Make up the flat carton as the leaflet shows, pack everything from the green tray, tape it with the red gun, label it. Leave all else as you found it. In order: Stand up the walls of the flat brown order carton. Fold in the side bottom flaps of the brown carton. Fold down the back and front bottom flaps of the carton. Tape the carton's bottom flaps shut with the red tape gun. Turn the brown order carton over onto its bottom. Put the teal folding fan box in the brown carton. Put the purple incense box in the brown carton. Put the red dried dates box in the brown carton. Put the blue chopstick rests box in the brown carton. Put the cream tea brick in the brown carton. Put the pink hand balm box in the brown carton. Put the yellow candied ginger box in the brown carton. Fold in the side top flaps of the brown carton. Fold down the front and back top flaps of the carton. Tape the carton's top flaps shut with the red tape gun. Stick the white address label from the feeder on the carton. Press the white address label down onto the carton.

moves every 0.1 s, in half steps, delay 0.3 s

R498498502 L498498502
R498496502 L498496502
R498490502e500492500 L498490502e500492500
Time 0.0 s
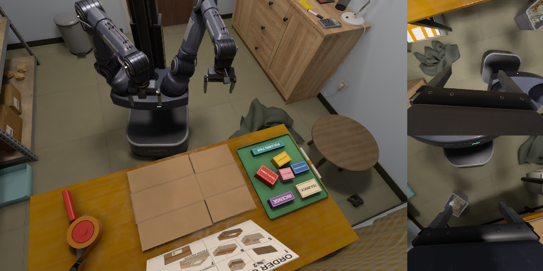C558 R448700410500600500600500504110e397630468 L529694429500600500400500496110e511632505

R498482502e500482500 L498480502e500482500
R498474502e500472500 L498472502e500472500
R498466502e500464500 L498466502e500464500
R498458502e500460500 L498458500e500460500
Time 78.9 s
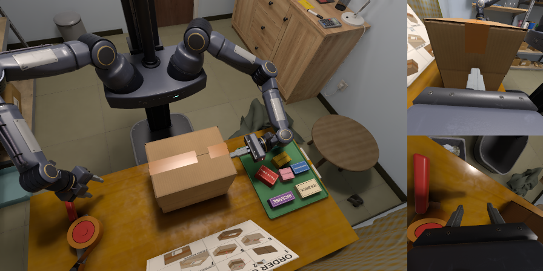C558 R410711316527595517559470575056e356618364 L539701348407521471470500595000e580672441

R445478449491528522500
R449478453489526521500
R456478458489524519500
R469484474493516512500
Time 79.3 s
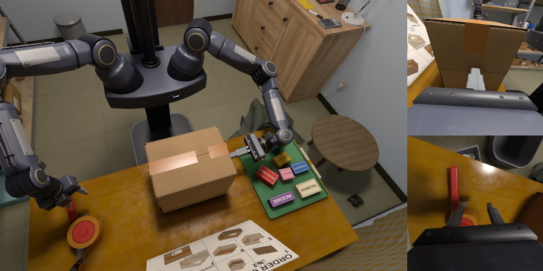C558 R396707303509599506579489560056e361612362 L539701348407521471470500595000e580672441

R483492487496508506500
hold
R498498500
R498498502500500500500
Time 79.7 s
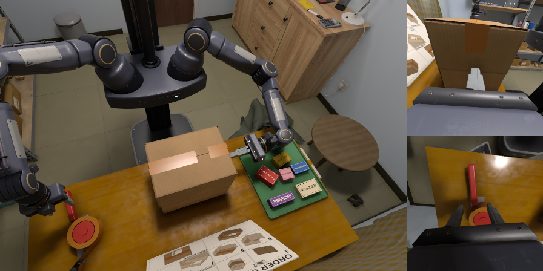C558 R389704296500600500587500550056e364609362 L539701348407521471470500595000e580672441

hold
R500504502
R500536502
R500570502
R500580502
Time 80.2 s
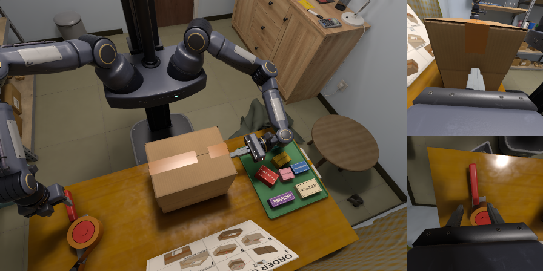C558 R389704296500600500587500550056e364610361 L539701348407521471470500595000e580672441

R500574502e499550482
R500558502e499544486
R498546502
R500542502
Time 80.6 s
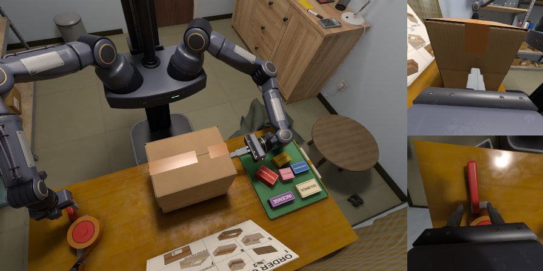C558 R389720296500600500587500550056e364619357 L539701348407521471470500595000e580672441

R500538502
R500524502
hold
hold
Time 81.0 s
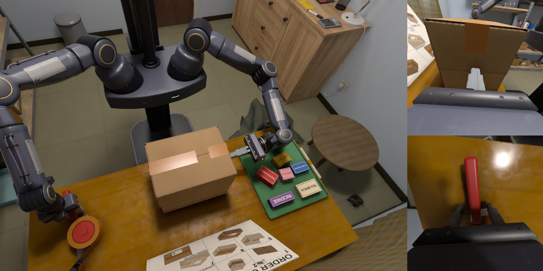C558 R389730296500600500587500550056e365626355 L539701348407521471470500595000e581672441

hold
R500498502500500500460
R500498502500500500460
R500498502500500500460
hold
R500498502500500500460
